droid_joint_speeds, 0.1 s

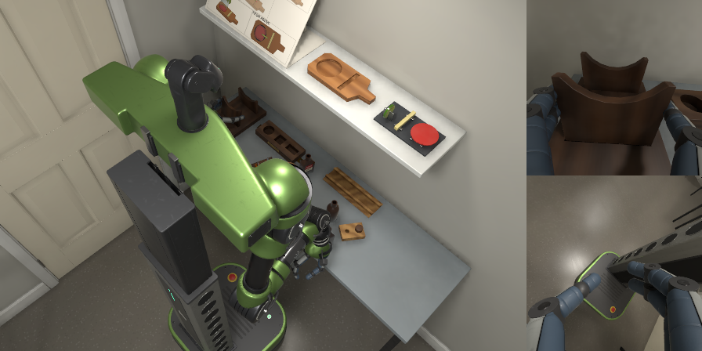R joints -10 -24 117 -26 -103 -147, 199 -244 90, -65 -8 -75, -63 61 48, 32, tips 0 -25 145, 12 24 146, -12 24 147. L joints 57 12 56 74 -93 -12, 521 500 83, 96 -1 -29, -1 -100 0, 115, tips 0 65 147, 12 -67 148, -12 -67 148. Torso joints 777. Base. Camera -297 -569 1617, 37 39 -84, 73 -69 0

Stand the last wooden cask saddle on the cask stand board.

[0.00, 0.00, 0.00, 0.00, 0.00, 0.00, 0.75, 0.000, 0.000, 0.000, 0.000, 0.000, 0.000, 0.000, 0.000, 0.000, 0.08, 0.15, -0.53, 0.18, -0.08, -0.57, 0.21, 0.000, 0.000, 0.000, 0.000, 0.000, 0.000, 0.000, 0.000, 0.000, 0.000, 0.000, 0.000, 0.00]
